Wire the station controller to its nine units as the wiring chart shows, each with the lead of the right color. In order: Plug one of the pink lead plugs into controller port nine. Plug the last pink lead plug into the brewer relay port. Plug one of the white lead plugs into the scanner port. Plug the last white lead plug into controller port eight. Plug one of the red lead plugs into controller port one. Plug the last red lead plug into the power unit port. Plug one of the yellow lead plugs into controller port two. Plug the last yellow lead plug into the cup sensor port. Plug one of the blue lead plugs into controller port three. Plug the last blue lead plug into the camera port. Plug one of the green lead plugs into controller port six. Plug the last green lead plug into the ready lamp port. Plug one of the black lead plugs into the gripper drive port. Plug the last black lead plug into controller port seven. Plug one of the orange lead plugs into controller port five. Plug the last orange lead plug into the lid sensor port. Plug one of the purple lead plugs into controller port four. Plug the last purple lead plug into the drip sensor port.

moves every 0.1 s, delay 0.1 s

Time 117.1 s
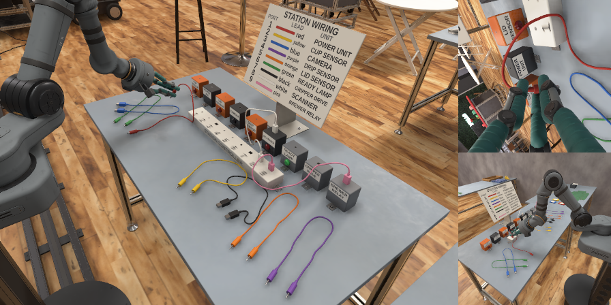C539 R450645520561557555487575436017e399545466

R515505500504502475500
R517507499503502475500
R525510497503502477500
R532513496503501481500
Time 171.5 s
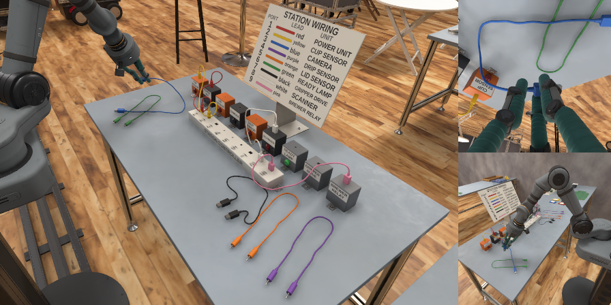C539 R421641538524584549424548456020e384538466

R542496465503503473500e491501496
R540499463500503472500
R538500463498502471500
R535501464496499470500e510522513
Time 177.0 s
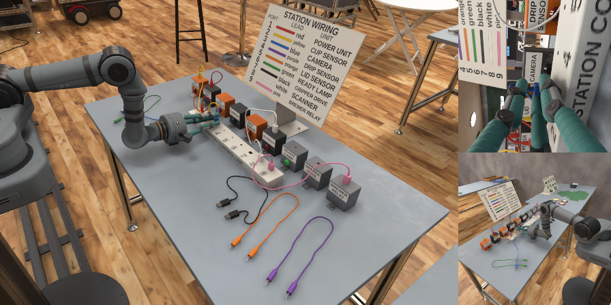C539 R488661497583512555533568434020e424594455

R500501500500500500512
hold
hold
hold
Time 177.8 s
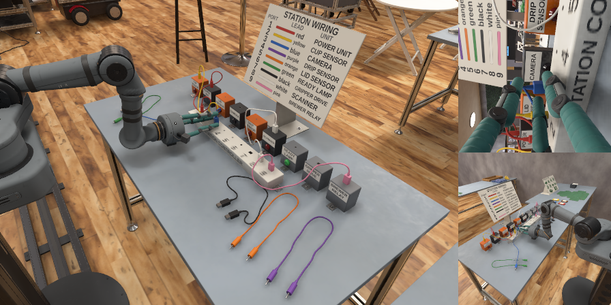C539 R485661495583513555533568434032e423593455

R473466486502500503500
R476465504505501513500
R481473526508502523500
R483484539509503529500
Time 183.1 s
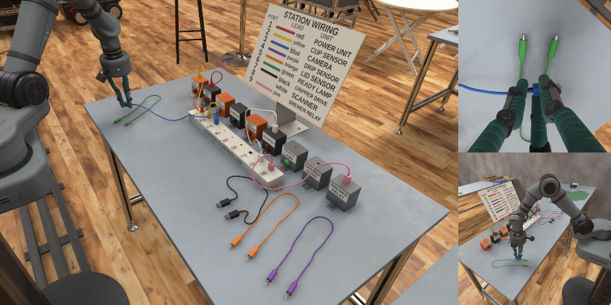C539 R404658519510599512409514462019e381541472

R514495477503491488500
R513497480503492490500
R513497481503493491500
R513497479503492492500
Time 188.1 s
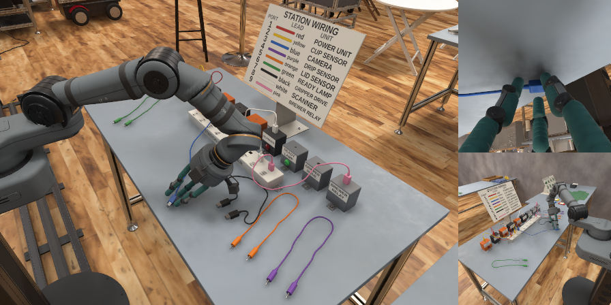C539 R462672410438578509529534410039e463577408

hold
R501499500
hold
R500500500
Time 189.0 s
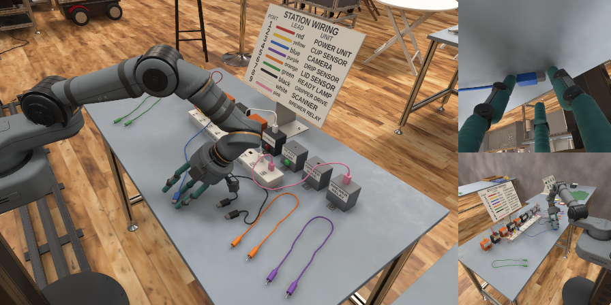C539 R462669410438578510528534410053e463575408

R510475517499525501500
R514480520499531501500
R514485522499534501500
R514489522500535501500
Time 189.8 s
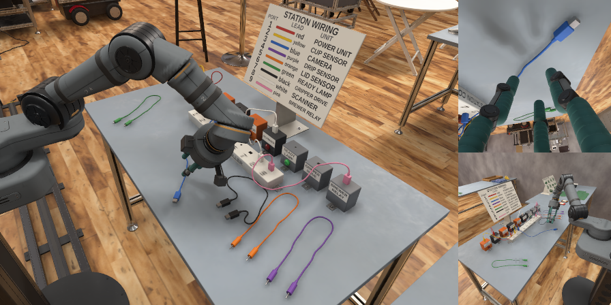C539 R474654427467577554445530422045e453561399

R515493515500535504500
R516493513501535506500
R515494512502535507500
R515495509503536508500
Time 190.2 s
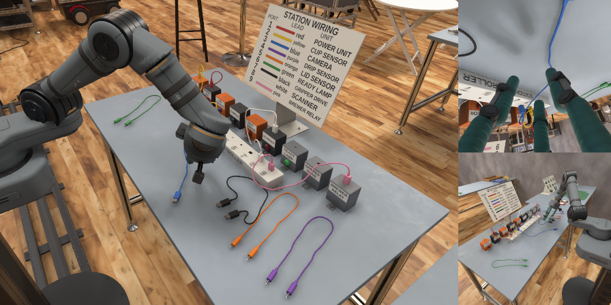C539 R480651433493575565411525461045e445554399

R515494507504536509500
R515494504506536510500
R514495502507536511500
R513496500507536511500e484493506
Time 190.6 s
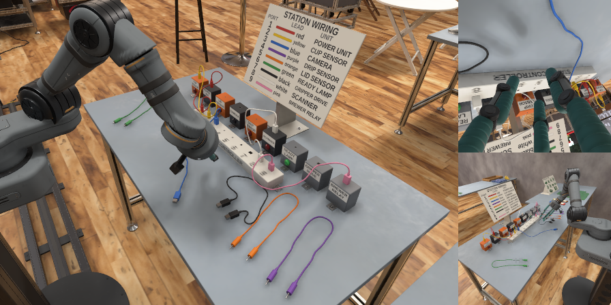C539 R487649436520571568402512516045e439550400

R512496499507536512500e483494510
R511497498508536512500
R510497496509536512500
R507498494510536512500
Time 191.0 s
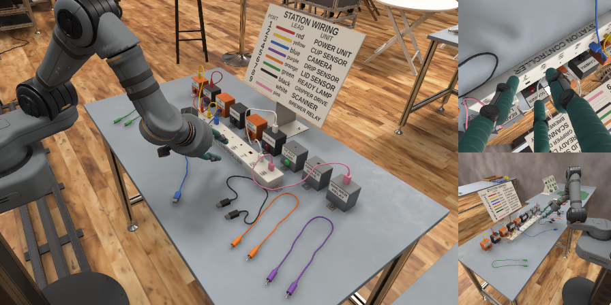C539 R492647435540569560420494560045e433547403

R505498493510536512500
R503499493510536513500
R502499491511537513500
R500499489512537512500
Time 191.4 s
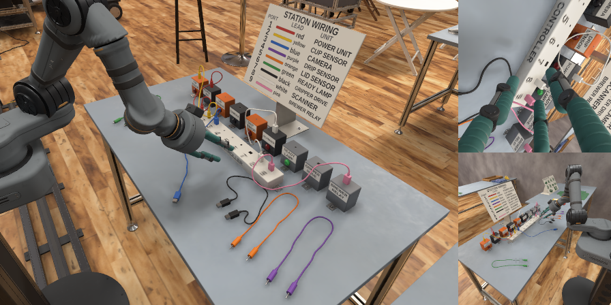C539 R494647432556570545466470589045e427544409

R497500488512537512500
R495501488512537512500
R493501488512537512500
R491501488511537512500
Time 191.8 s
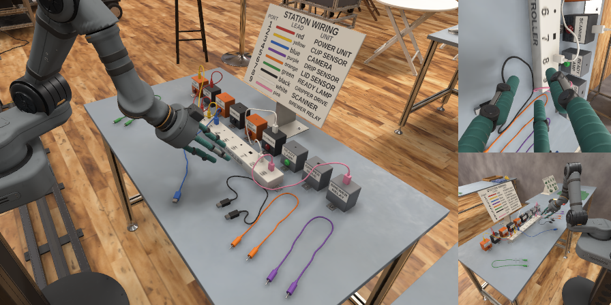C539 R493647427563574524524452584045e421540416

R488502489510537512500
R487502490510537511500
R485502490509537510500
R483503491509537510500
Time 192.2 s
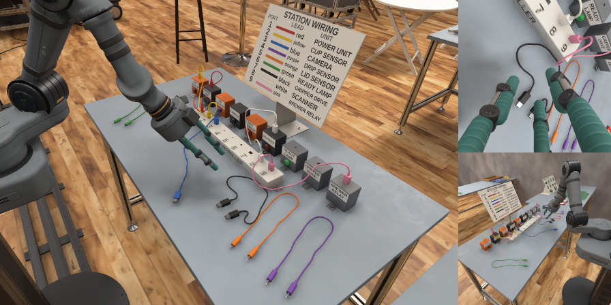C539 R488648422557582504571448547045e416537424

R481503493509537510500
R479502493508537510500
R479501490506537510500
R479502491506537510500
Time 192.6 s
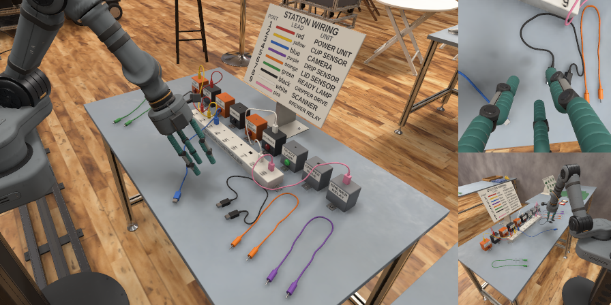C539 R479649420541590490590458493045e408541430

R478504493506537510500
R476504494506537511500
R475504495506536511500
R477504496506534510500
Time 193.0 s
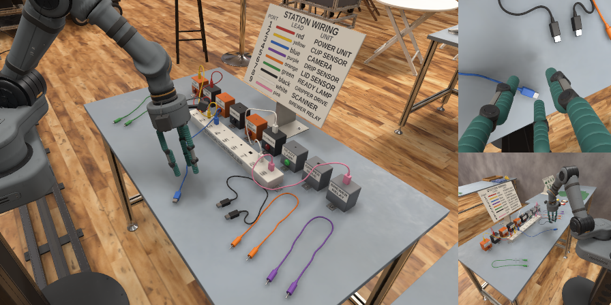C539 R469651417519597483577475441045e410543432

R480504497505530508500
R484503498504523506500
R488502499503516505500
R494501499501509503500
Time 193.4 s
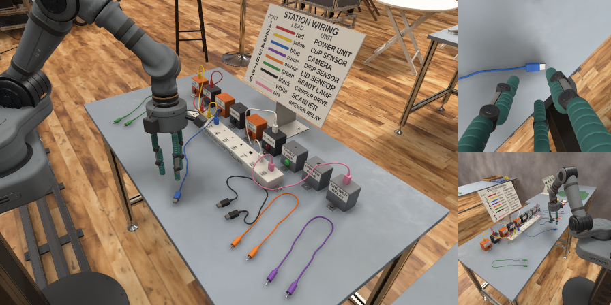C539 R460652416498599488543490410045e414544429

hold
R500500500
hold
R501502500500499500491
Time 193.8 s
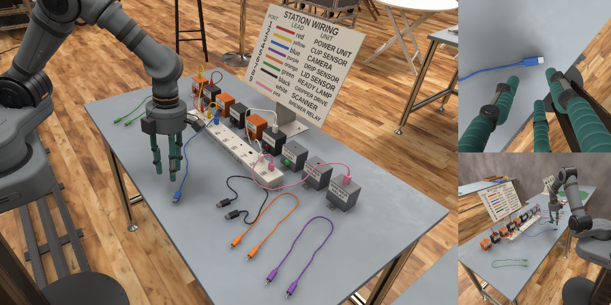C539 R459652416496599488538491408045e415544429

R504511501500497500500
R508522502500495500500
R511529502501494500500
R511531502501494500500
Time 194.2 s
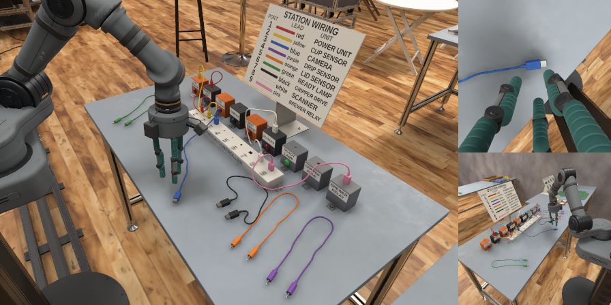C539 R460657416496599488542491410036e418547429

R507528501500496499500
R503524500500498499500
R501518499
R500512499500499499497
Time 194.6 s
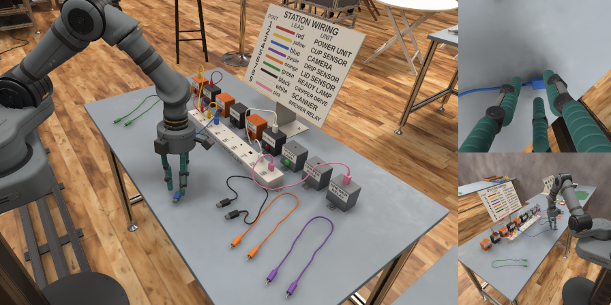C539 R464670417497599488548491412036e425554429

R500506499
R499502500500500500500
R500501500
R500502500500500500467
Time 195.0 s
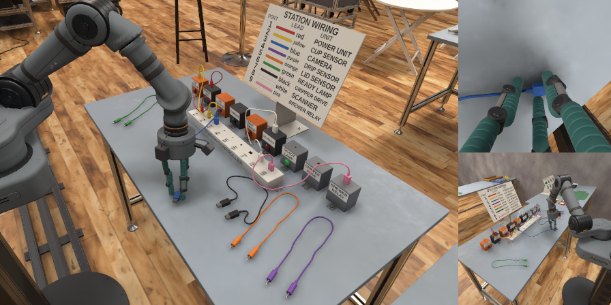C539 R464673416497599488548491413033e426557428

R500502499
hold
hold
hold
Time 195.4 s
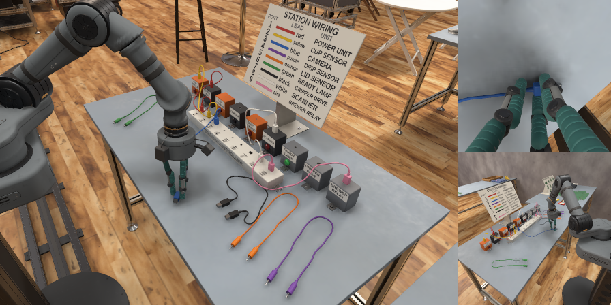C539 R464673416497599488548491413022e426557428

hold
hold
hold
hold
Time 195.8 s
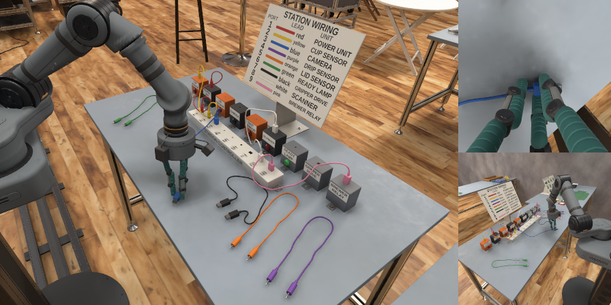C539 R464673416497599488548491413021e427557428

hold
R500489501
R501476502502501499500
R501464509508502497500
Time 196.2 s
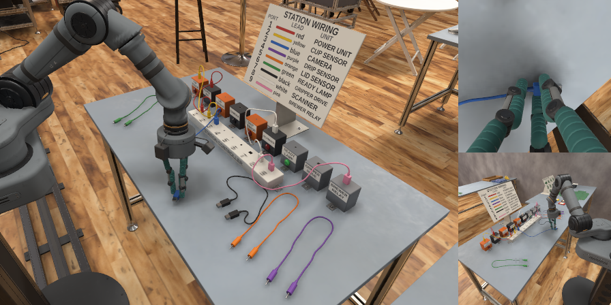C539 R464668417498599489548491413020e424553428

R501460515515504495500
R503463519520505493500
R504469522523506491500
R504474523524506491500
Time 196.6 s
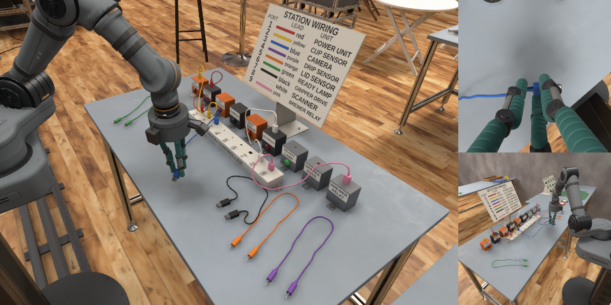C539 R465654423507599511542507410020e416545425

R504476524524506490500
R505478524524506490500
R505479523524506490500
R505479524523507490500
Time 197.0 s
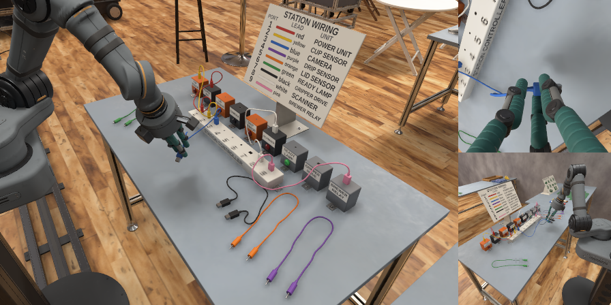C539 R467643434525586545537534414020e407541417

R505480525523508489500
R505482526523508488500
R506483527522509488500
R506485528521510488500
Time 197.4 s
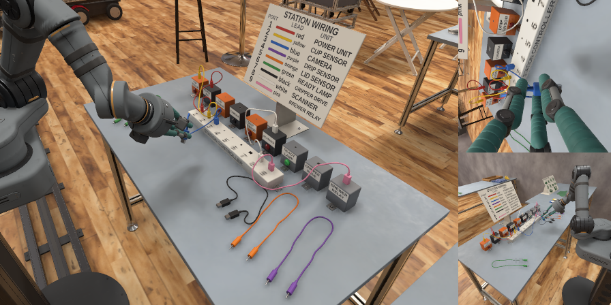C539 R469635445545561565535555424020e404544413

R506488531520511488500
R506493534518513487500
R508498538516515487500
R512503543513516488500
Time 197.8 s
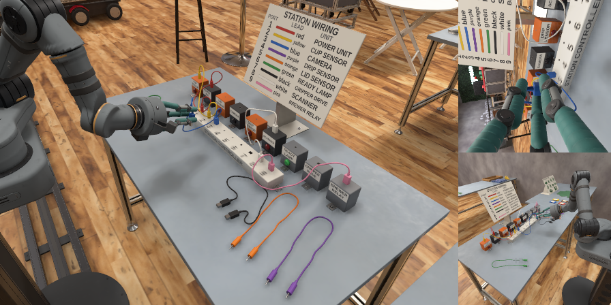C539 R472631457564535568534567434020e404549414

R518508548511516490500
R524513552508513492500
R529515554505509494500
R533515553503505497500
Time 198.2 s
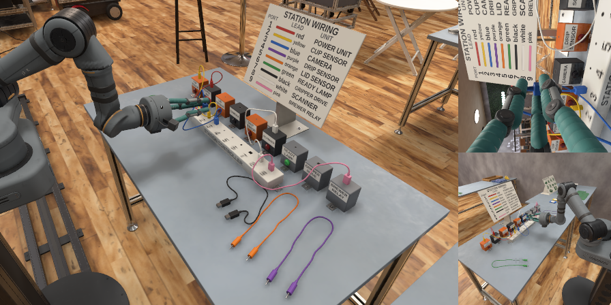C539 R483636480581514556531572438020e413568437

R535514551
R536514548
R535514545
R530512538
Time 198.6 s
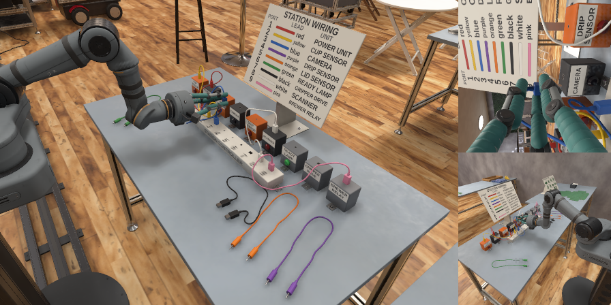C539 R497641498583512555530572438020e419575451

R525509530e509516518
R520507522
R515505516
R508502509
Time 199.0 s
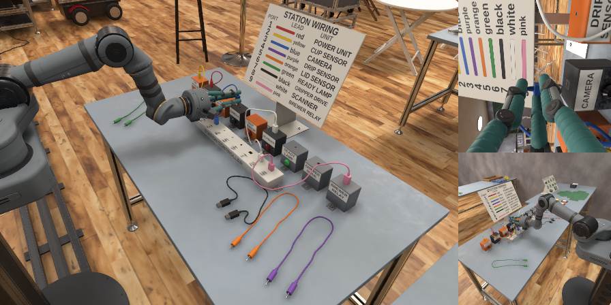C539 R508645509583513555530572438020e424582459

hold
hold
hold
hold
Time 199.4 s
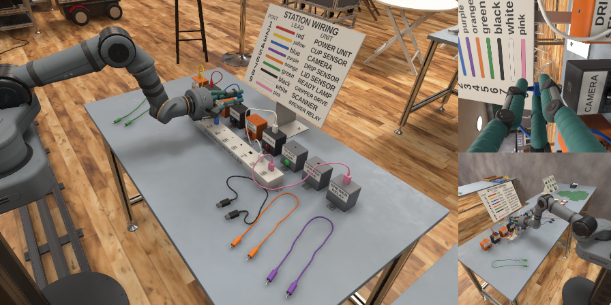C539 R509645510582513555530572438020e425583460

hold
R500500501
R500500502
hold
hold
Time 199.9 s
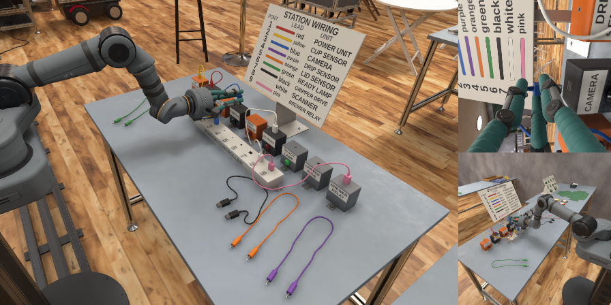C539 R509645511582513555530572438020e425583460

hold
hold
R500500500
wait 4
R501502499497500497500
R501505499495500495500
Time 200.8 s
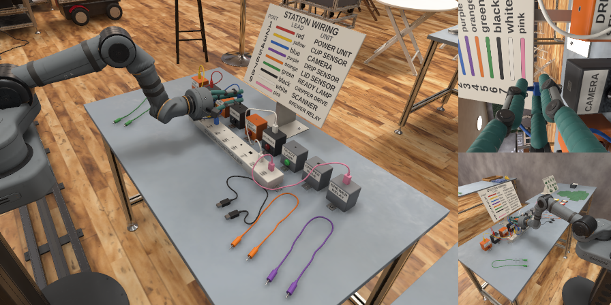C539 R509645511582513555531571437020e425583460

R501506499
R500506500499500498500
R500508500
R500509500
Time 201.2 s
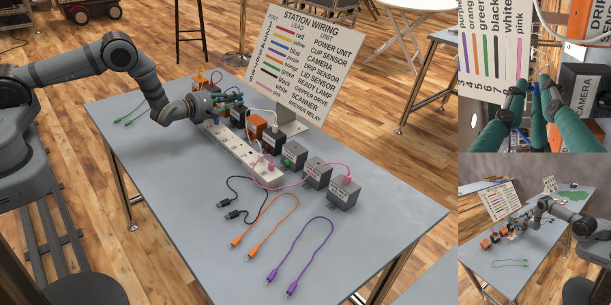C539 R509648510583512555534568435020e425586460

R500506500
hold
hold
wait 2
R501508500499500502500
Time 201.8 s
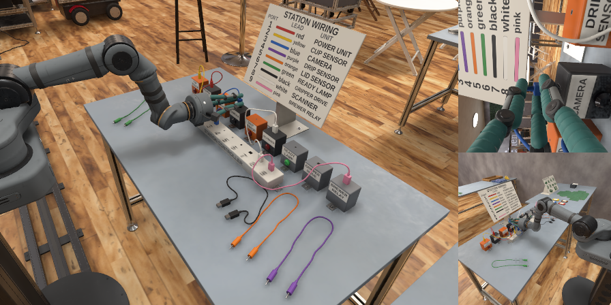C539 R509649510583510555535568435020e426588460

R501512500
R501514500499499503500
R501517500499499504500
R500517500498500502500
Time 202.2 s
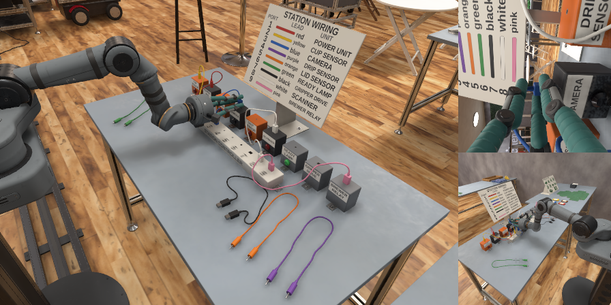C539 R510651510582511556534569436020e427590460

R500514500497502500500
R500514500496502502500
R500513500496502503500
R500507500497500503500
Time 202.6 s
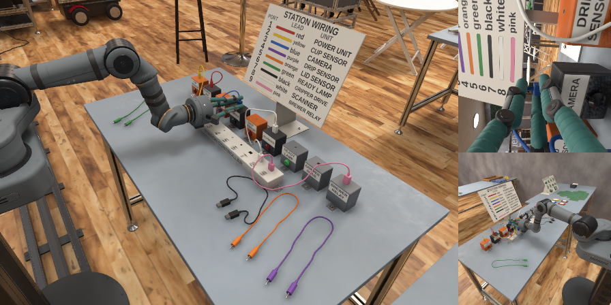C539 R509651511583510554534568435020e427591461

R500502499499499501500
R500500499
hold
hold
